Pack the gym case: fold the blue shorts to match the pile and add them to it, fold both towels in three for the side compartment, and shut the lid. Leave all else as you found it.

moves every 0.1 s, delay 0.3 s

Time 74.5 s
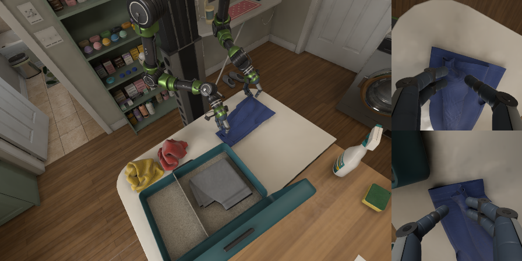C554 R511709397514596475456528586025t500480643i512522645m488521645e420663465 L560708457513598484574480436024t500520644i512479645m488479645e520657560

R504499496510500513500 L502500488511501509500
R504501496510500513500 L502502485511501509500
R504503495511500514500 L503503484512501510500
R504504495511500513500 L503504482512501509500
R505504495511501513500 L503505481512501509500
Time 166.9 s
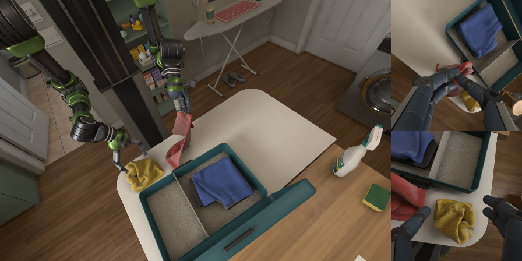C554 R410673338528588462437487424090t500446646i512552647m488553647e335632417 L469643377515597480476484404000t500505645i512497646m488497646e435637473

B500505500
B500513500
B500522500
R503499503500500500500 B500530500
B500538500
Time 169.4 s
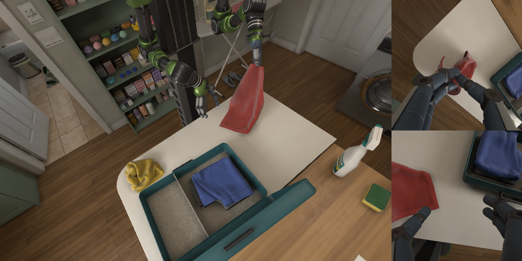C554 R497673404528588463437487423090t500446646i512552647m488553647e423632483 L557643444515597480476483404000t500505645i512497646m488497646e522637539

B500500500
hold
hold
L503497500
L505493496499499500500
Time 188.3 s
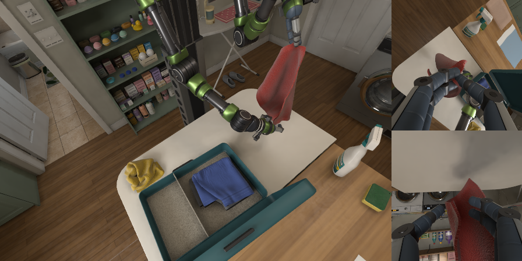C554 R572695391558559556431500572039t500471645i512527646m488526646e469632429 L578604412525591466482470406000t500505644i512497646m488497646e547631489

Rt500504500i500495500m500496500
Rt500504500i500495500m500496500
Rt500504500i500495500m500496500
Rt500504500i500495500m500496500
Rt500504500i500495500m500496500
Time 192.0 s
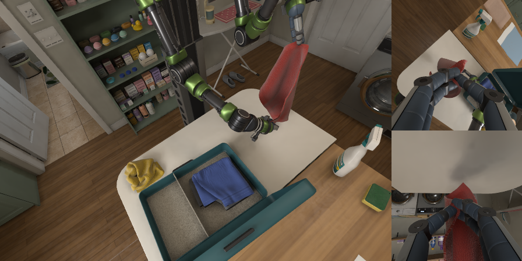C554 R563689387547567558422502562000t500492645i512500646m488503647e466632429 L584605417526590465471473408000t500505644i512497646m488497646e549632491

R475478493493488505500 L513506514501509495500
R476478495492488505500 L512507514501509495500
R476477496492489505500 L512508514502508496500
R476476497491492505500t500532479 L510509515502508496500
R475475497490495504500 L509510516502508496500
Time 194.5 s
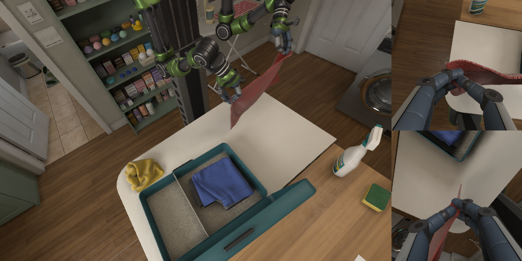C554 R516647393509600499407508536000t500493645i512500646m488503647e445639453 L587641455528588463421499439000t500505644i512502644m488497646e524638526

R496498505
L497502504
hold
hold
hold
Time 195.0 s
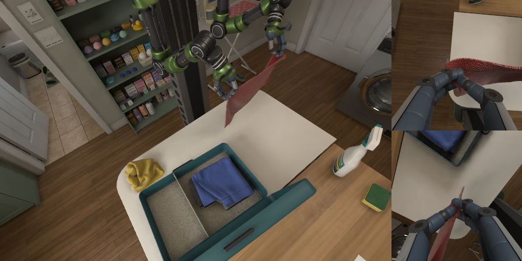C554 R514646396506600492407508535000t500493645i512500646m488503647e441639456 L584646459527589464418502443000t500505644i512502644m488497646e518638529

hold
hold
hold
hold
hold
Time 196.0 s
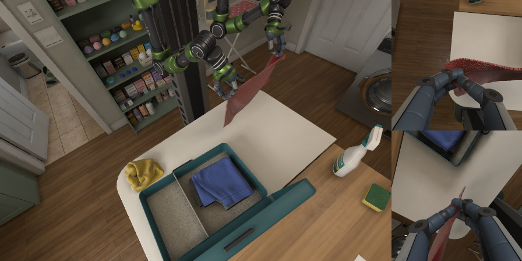C554 R514646396506600492407508535000t500493645i512500646m488503647e441639456 L584646459527589464418502443000t500505644i512502644m488497646e518638529

hold
hold
hold
hold
hold
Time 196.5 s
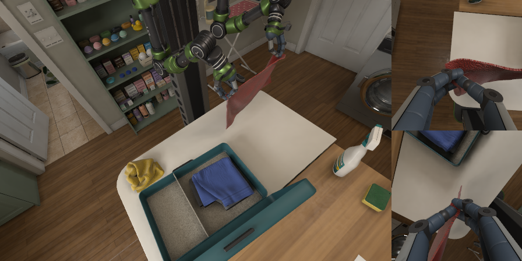C554 R514646396506600492407508535000t500493645i512500646m488503647e441639456 L584646459527589464418502443000t500505644i512502644m488497646e518638529

hold
hold
hold
hold
hold
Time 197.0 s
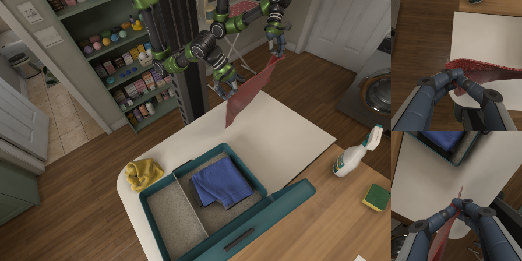C554 R514646396506600492407508535000t500493645i512500646m488503647e441639456 L584646459527589464418502443000t500505644i512502644m488497646e518638529

hold
hold
hold
hold
hold
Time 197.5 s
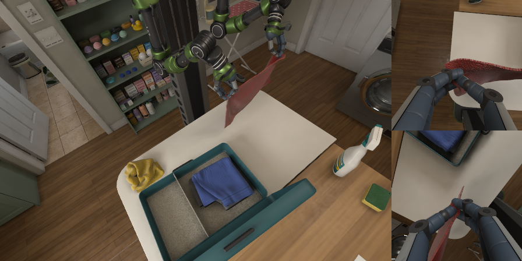C554 R514646396506600492407508535000t500493645i512500646m488503647e441639456 L584646459527589464418502443000t500505644i512502644m488497646e518638529

hold
hold
hold
hold
hold
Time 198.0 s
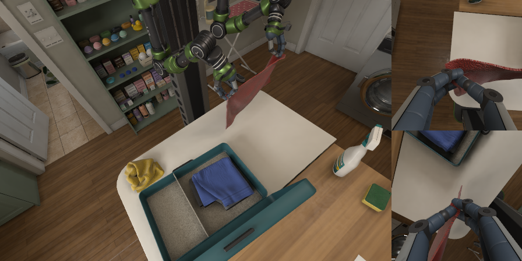C554 R514646396506600492407508535000t500493645i512500646m488503647e441639456 L584646459527589464418502443000t500505644i512502644m488497646e518638529

hold
hold
hold
hold
hold
hold
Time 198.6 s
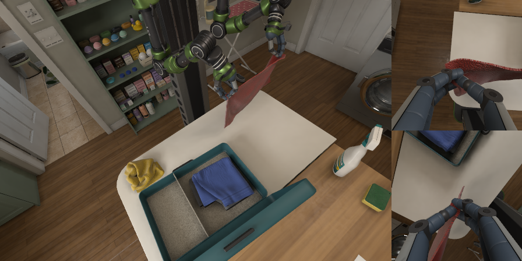C554 R514646396506600492407508535000t500493645i512500646m488503647e441639456 L584646459527589464418502443000t500505644i512502644m488497646e518638529

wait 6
R498500501
R495500504 L496501504500500501500
R492501508 L493503507501499502500
R487503512500501500500 L488506512503498503500
R483506516501501501500 L484509515504498504500
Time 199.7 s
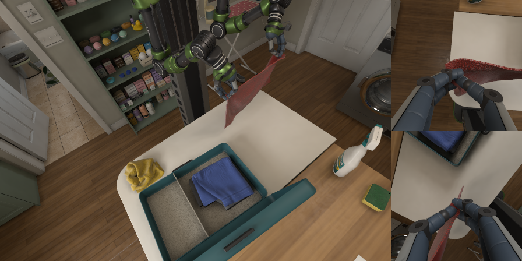C554 R514646396506600492407508535000t500493645i512500646m488503647e441639457 L584646459527589464418502443000t500505644i512502644m488497646e518638529

R480510518502501502500 L482514518505497505500
R480513518502500502500 L482517518505496506500
R483518516503500502500 L484521517506496506500
R486521514503500502500 L486523514506496506500
R490526511504500503500 L490526511506496506500
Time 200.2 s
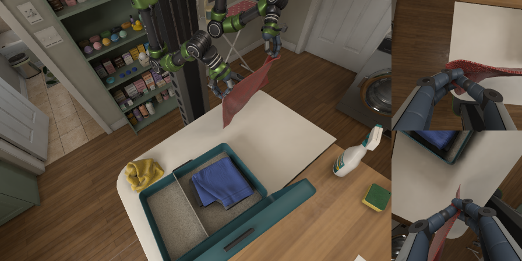C554 R507650403504600494407506536000t500493645i512500646m488503647e433638464 L578651466523593470420500439000t500505644i512502644m488497646e511636533

R493529507504500503500 L493528507505497506500
R500529500504501503500 L500527500504499504500
R507525493503502503500 L507524493503502502500
R515522485503502503500 L515521485502504500500
R519520479503502502500 L520520479502505500500
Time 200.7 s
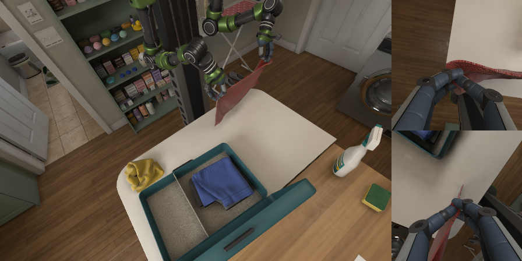C554 R502661407500600500407500537000t500493645i512500646m488503647e428636469 L573663470516596479424498435000t500505644i512502644m488497646e507635535

R521520477502502502500 L521521478502505500500
R519520479502502502500 L519521479503504501500
R517521482502502502500 L517521481503503501500
R516522483502502502500 L516521483503503501500
R515522483 L515522483502503501500
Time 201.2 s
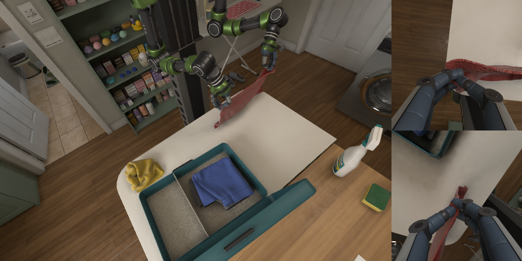C554 R510671399497600504408495540000t500493645i512500646m488503647e436638461 L581673462514597481420500440000t500505644i512502644m488497646e518637530

R515522483501502501500 L516523483502503501500
R515522483502502501500 L516523483502502501500
R515523483502502502500 L516523483503502501500
R516523483 L515523484503502501500
R515523484501501501500 L515523484503503501500
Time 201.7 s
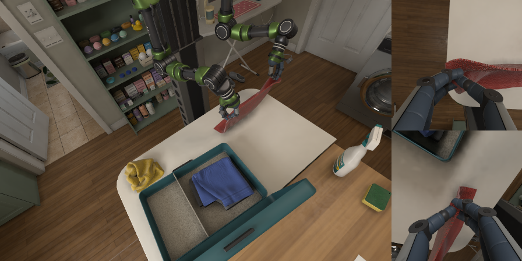C554 R517681391494600508410491542000t500493645i512500646m488503647e444639454 L588683454511598485417501444000t500505644i512502644m488497646e528639524

R515522484501502501500 L514523484502503502500
R514523484502502501500 L515523484502503502500
R515523483501502501500 L514522485503502502500
R515523483501503501500 L514522485503502501500
R515523484500503501500 L514522485503502502500
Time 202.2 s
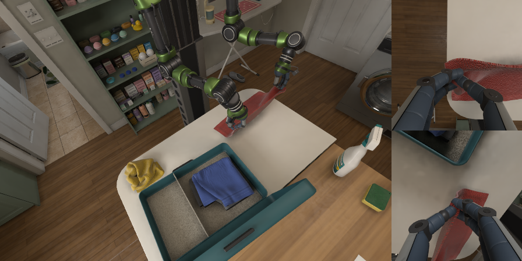C554 R524691383492599511411488544000t500493645i512500646m488503647e452638446 L595694446508599489415501447000t500505644i512502644m488497646e538638516

R515523484500503501500 L514522485503502502500
R515523484500502501500 L514521485503502502500
R515523483500502501500 L513521485503502502500
R515523483500503501500 L513521485503502502500
R515523484 L513521486503502502500
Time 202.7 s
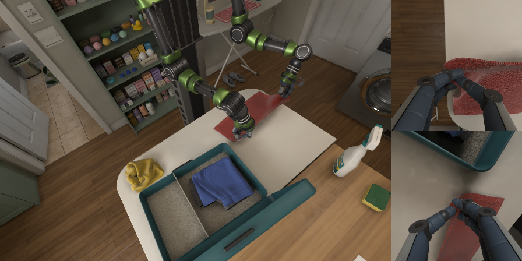C554 R531702375490599512413485547000t500493645i512500646m488503647e460636438 L601704439504600494414501450000t500505644i512502644m488497646e549636507

R515523484500502500500 L513520486503501502500
R515522484500502500500 L513519486
R514520485 L512517487502500501500
R512517486 L510515489
R509514490 L507511492
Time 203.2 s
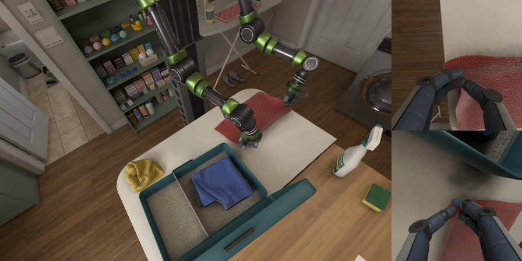C554 R538713368489598514415484550000t500493645i512500646m488503647e470631428 L607714432501600498412500452000t500505644i512502644m488497646e560631496

R506510492 L505508494501500500500
hold
R500501499500501500500
hold
R499499501
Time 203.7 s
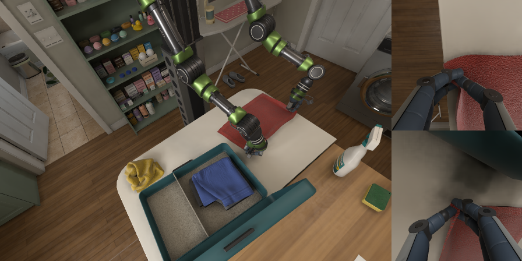C554 R542719363489598514415484550000t500493645i512500646m488503647e477626420 L611719428500600500412500452000t500505644i512502644m488497646e568625489

hold
Rt500531479i500476485m500474484
Rt500521487i500486491m500484490
Rt500501497i500506498m500504497
Rt500486501i500520501m500517500
Rt500483501i500520501m500520500
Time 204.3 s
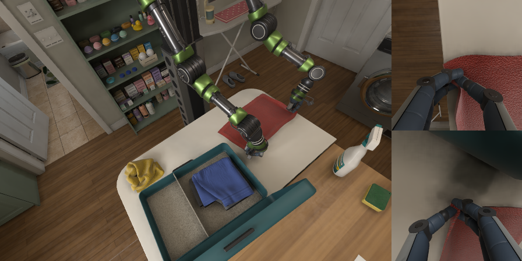C554 R542719363489598514416484551000t500493645i512500646m488503647e477626420 L611719428500600500412500452000t500505644i512502644m488497646e568625489

Rt500481502i500521501m500520501
Rt500492501i500510501m500509501
Rt500498500i500504500m500502500
Rt500502500i500499500
hold
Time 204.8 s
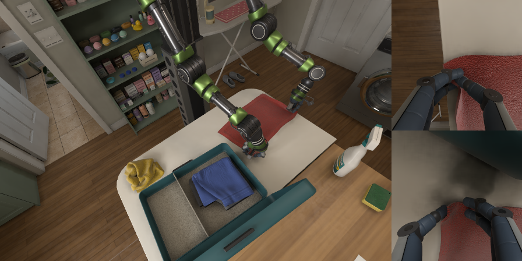C554 R542719363489598514416484551030t500476645i512523647m488523647e477626420 L611719428500600500412500452000t500505644i512502644m488497646e568625489

Rm500499500
hold
R499498501500500499500
R498492500499499498500
R497484500498498498500
R497474499496497497500
R498469501496495496500
R499472505496491495500
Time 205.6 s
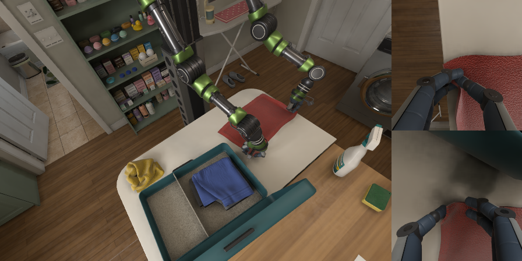C554 R542717362491599513415485550028t500477645i512522647m488522646e475627422 L611719428500600500412500452000t500505644i512502644m488497646e568625489

R501479511497486496500
R504485521498484497500
R508487530499483498500
R511489541499483498500
R513491550499482498500
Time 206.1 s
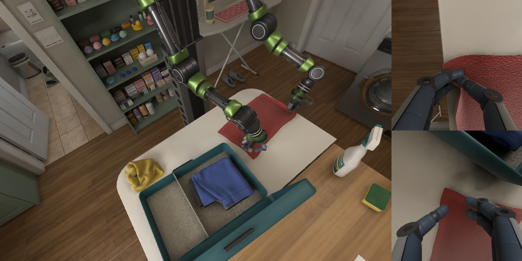C554 R542706365495600506408493538028t500477645i512522647m488522646e469632429 L611719428500600500412500452000t500505644i512502644m488497646e568625489

R515492556499482497500
R516493560499482497500
R516494562499482497500
R517496562499483498500
R517497560499483497500
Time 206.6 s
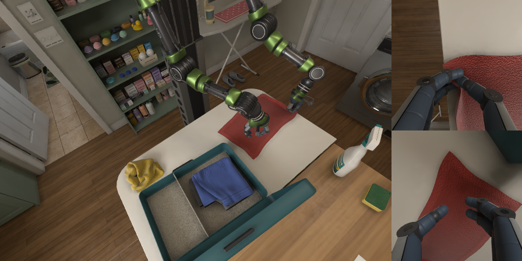C554 R550702389498600502400497509028t500477645i512522647m488522646e464635439 L611719429500600500412500452000t500505644i512502644m488497646e568625489

R516498557499483497500
R514499554499484498500
R512499552500485499500
R510500552501487500500
R510501553501487500500
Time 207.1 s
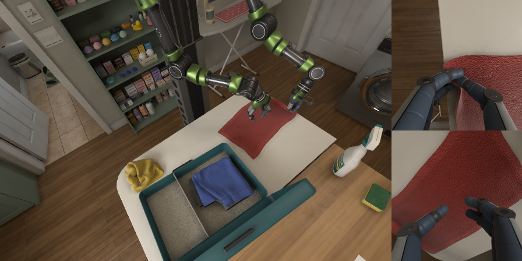C554 R558701412500600500401500485028t500477645i512522647m488522646e461637446 L611719428500600500412500452000t500505644i512502644m488497646e568625489

R509503554501487500500
R510503553500487499500
R510504552500487499500
R512505550500487499500
R514506548501487500500
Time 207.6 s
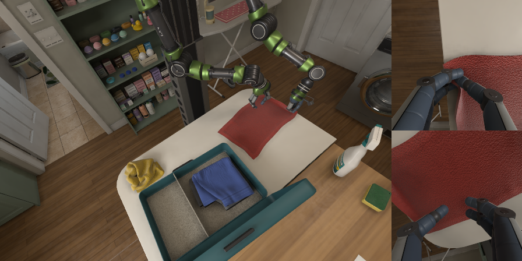C554 R563702435500600500406500465028t500477645i512522647m488522646e462637450 L611719429500600500412500452000t500505644i512502644m488497646e568625489

R516507544501487500500
R519507539501488500500
R522510534501489500500
R522514529501490500500
R521519524500492500500
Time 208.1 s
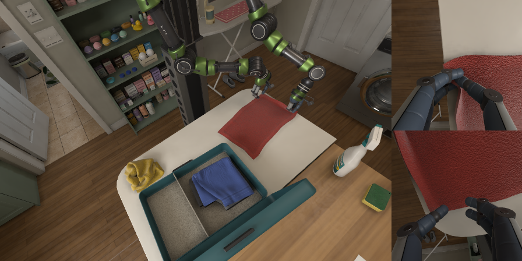C554 R571706457500600500416500446028t500477645i512522647m488522646e470635453 L611719429500600500412500452000t500505644i512502644m488497646e568625489

R516518517500494499500
R512515512
R506508506
R502503503
hold
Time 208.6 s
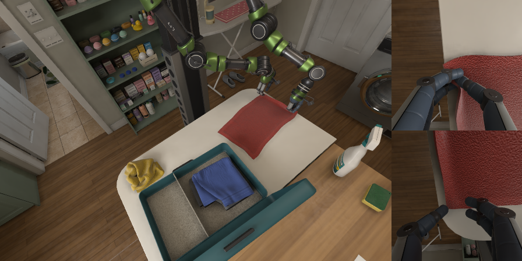C554 R580713466500600500421500438028t500477645i512522647m488522646e483630455 L611719429500600500412500452000t500505644i512502644m488497646e568625489

R498499500500499500500
hold
hold
R499504500
R500508501
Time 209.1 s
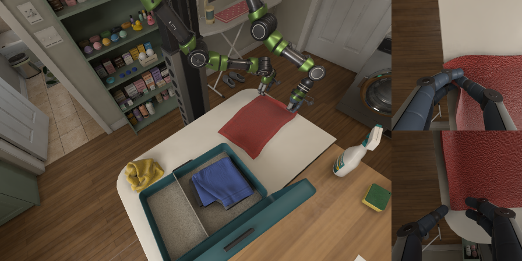C554 R580714466501600500422501437028t500477645i512522647m488522646e484629455 L611719429500600500412500452000t500505644i512502644m488497646e568625489

R500511501
R501511501
R500511500500500500500
R499511500
R499507500
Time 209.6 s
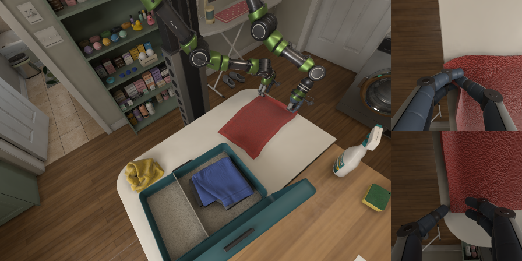C554 R581717466500600500422500437028t500477645i512522647m488522646e487628455 L611719429500600500412500452000t500505644i512502644m488497646e568625489

hold
hold
hold
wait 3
R499500500
R499501500
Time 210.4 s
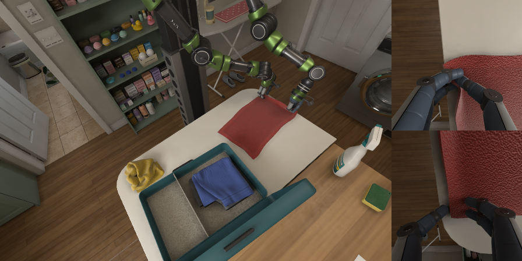C554 R581720466500600500422500437028t500477645i512522647m488522646e489627455 L611719429500600500412500452000t500505644i512502644m488497646e568625489

R499502500
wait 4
R498501500500500500500
Ri500499500
hold
hold
hold
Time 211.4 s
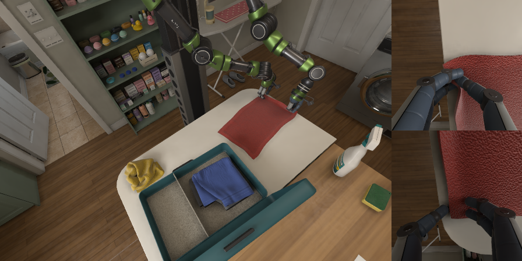C554 R581721466500600500422500437028t500477645i512522646m488522646e490627455 L611719429500600500412500452000t500505644i512502644m488497646e568625488

Rt500505500i500495500m500496500
R496500499
R495500498m500496500
R494501498t500505500i500496500m500496500
R495501498t500505500i500496500m500496500
R495501498t500505500i500496500
R494501498t500505500i500496501m500497501
R494501497t500505500i500497501m500497501
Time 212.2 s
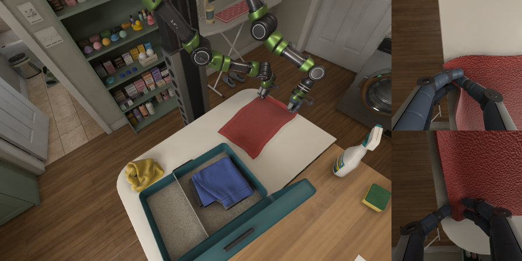C554 R580721466500600500422500437017t500483645i512516646m488517646e488627454 L611719429500600500412500452000t500505644i512502644m488497646e568625489

Rt500505500i500497501m500497501
Rt500505500i500496501m500497501
Rt500505500i500496501m500496501
R497502500t500506499i500495500m500496500
Rt500502499i500494500m500494500
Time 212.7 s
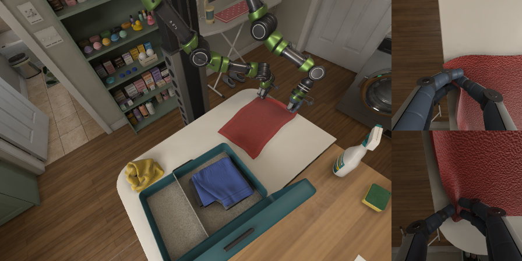C554 R579721465500600500422500437004t500490646i512510647m488511647e487628454 L611719429500600500412500452000t500505644i512502644m488497646e568625489

Ri500498499m500493499
Rt500504498i500497499m500498499
Rt500519491i500488494m500489494
Rt500530483i500479489m500480489
Rt500536476i500473484m500474485
Rt500534477i500473485
hold
R497501500 L498498499
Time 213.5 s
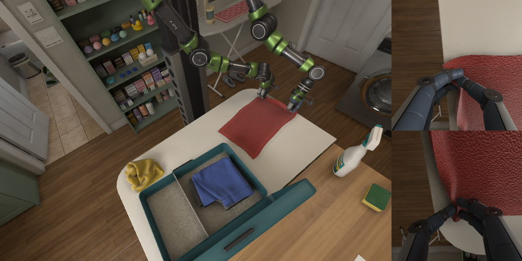C554 R579721465500600500422500437000t500491645i512508646m488508646e487628454 L611719429500600500412500452000t500505644i512502644m488497646e568625488

R495499499 L496495498
R493496497 L493492496500499500500
R491492495 L490488494
R489487493 L487484492500499500500
R487484492 L486481490500499500500
R486483491 L484480489500498500500
R486483490 L484480488500498500500
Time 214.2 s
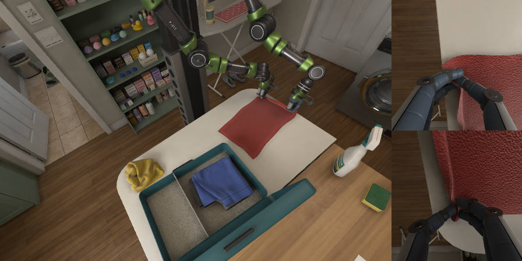C554 R577719463500600500422500437000t500491645i512508646m488508646e482630454 L609716427500600500413500451000t500505644i512502644m488497646e565627490

R486483490 L484480488500498500500
R486482490501500499500 L485480488501498499500
R485481490502500498500 L485479488502498498500
R485480490502500497500 L485479488502498497500
R485481489502500497500 L484479488502499497500
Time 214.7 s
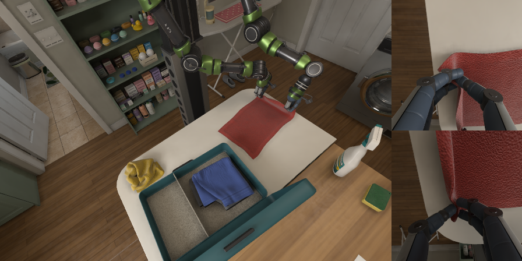C554 R571711459500600500422501437000t500491645i512508646m488508646e473634453 L602707421500600500414501448000t500505644i512502644m488497646e559629491

R484482489502500498500 L484480488502499497500
R484485488502500498500 L483482487502498497500
R483487488503500497500 L482484486502498497500
R483490488503500496500 L482487486503498496500
R483492488503500496500 L483489487503499496500
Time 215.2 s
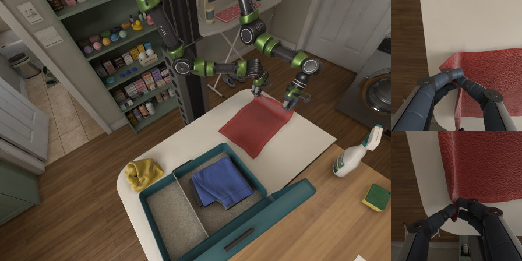C554 R565704454504600503422505438000t500491645i512508646m488508646e463637452 L596699417505600503415506447000t500505644i512502644m488497646e555631491

R486494490503500496500 L485492489503499496500
R489496492 L489494491
R493498495 L493496494501499498500
L496498497
R498500500
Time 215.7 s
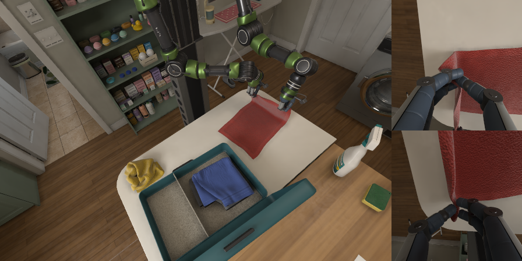C554 R559700449510599508423513438000t500491645i512508646m488508646e455638452 L589694411510599507417513445000t500505644i512502644m488497646e551631489

hold
hold
hold
R499499501
hold
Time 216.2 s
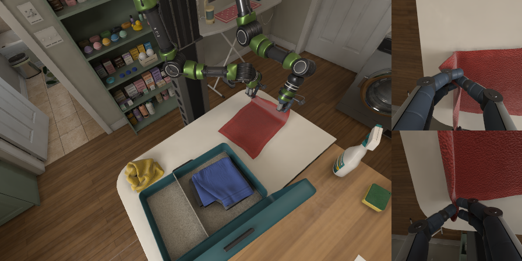C554 R558700448510599508423513438000t500491645i512508646m488508646e454638452 L588694410511599508418514445000t500505644i512502644m488497646e551631489

Re500505500 Le501504498
R499499501e500510500 Le501509498
Re499515500 L499498500e501514498
Re500517500 Le501516498
Re500520500 Le501519498
Re500522500 Le502521498
Re501524500 Le502523497
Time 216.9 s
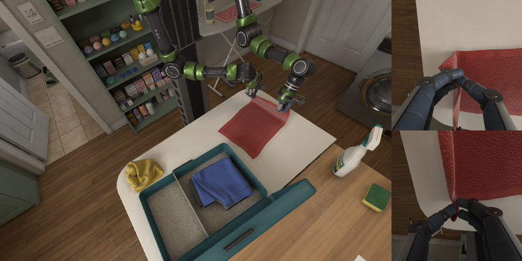C554 R558700448511599508423513438000t500491645i512508646m488508646e454642452 L588694410511599508418514445000t500505644i512502644m488497646e551635489

Re502525499 Le503523497
Re502525499 Le503523496
Re503525499 Le503523496
Re504525499 Le503522495
Re504523499 L500499501e504521495
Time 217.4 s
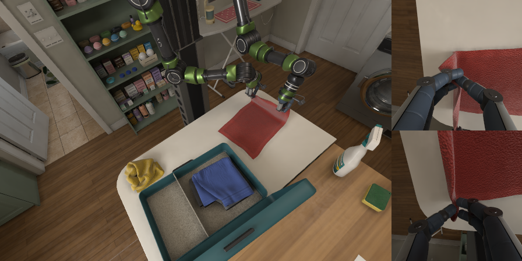C554 R558700448511599508423513438000t500491645i512508646m488508646e454653452 L588694410511599508418514445000t500505644i512502644m488497646e551645489

Re504521499 Le504518495
Re504517499 Le503515495
R499500501e503514499 L499499500e503512495
Re503510499 Le502508496
L499500500
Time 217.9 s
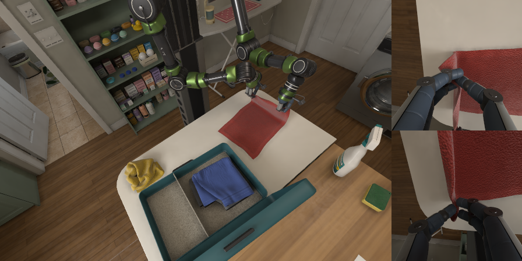C554 R558699448511599508423513438000t500491645i512508646m488508646e455663452 L588694410511599508418514445000t500505644i512502644m488497646e552655488

hold
hold
R497502499501500499500 L497501499501500499500
R496503498502500498500 L495503497
R493506496503500497500 L492507494502499497500
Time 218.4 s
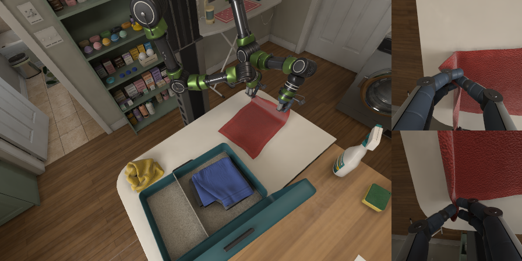C554 R558699449511599508423513438000t500491645i512508646m488508646e456665452 L588694410511599508418514445000t500505644i512502644m488497646e552657487

R491507494503500495500 L489509492503499496500
R489509492504500494500 L486512490504499495500
R488510491504500494500 L485514488505498494500
R488512491505499494500 L484515488505498493500
R487513490505499494500 L484516488505498493500
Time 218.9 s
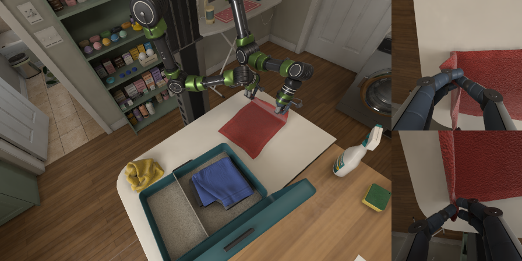C554 R555702446516598512423520439000t500491645i512508646m488508646e451666452 L585697408515598511419519444000t500505644i512502644m488497646e550657485

R487513490505500493500 L484516488504499493500
R487513491505500493500 L485516488504499493500
R488512491505500493500 L485516488504498492500
R487513491505500494500 L485516488505498492500
R487513491505500494500 L485516488505498492500
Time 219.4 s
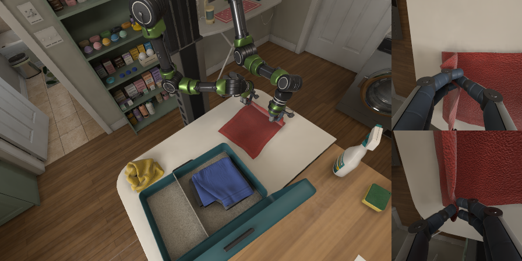C554 R550707442525595519426532440000t500491645i512508646m488507646e443666454 L578704402525595519423532444000t500504644i512502644m488497646e547656482

R486514491505500494500 L485516488505499493500
R486513490505500493500 L485516488504499493500
R486513490505500493500 L485516488504499493500
R487512490505500493500 L486515489504499493500
R488511491504500494500 L488512490504499494500
